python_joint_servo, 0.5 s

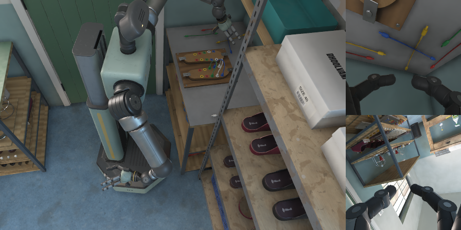R joints 36 28 -137 67 -69 42 -127, -78 -310 567, -99 9 -7, -11 -95 30, 22, tips 0 -21 145, 23 103 129, 0 19 147, -23 103 129. L joints 130 72 -130 103 -75 -18 63, 558 547 933, 38 34 -86, -61 79 5, 22, tips 0 21 129, 23 -100 131, 0 -19 131, -23 -100 131. Torso joints 640. Base. Camera 279 -859 2089, -1 54 -84, 100 8 4
right.servo_j([0.630, 0.485, -2.390, 1.167, -1.208, 0.731, -2.211])
right.gripper.move(0.022)
right.move_thumb(0.000, -0.021, 0.145)
right.move_index(0.023, 0.103, 0.129)
right.move_middle(0.000, 0.019, 0.147)
right.move_ring(-0.023, 0.103, 0.129)
left.servo_j([2.265, 1.260, -2.266, 1.804, -1.305, -0.322, 1.104])
left.gripper.move(0.022)
left.move_thumb(0.000, 0.021, 0.129)
left.move_index(0.023, -0.100, 0.131)
left.move_middle(0.000, -0.019, 0.131)
left.move_ring(-0.023, -0.100, 0.131)
torso.move(0.640)
base.move(0.000, 0.000, 0.000)

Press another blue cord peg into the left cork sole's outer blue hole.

right.servo_j([0.629, 0.483, -2.391, 1.162, -1.208, 0.734, -2.213])
right.move_middle(0.000, 0.019, 0.146)
left.servo_j([1.994, 1.188, -2.182, 1.364, -1.201, -0.244, 1.443])
left.move_thumb(0.000, 0.021, 0.128)
left.move_index(0.023, -0.104, 0.128)
left.move_ring(-0.023, -0.104, 0.128)
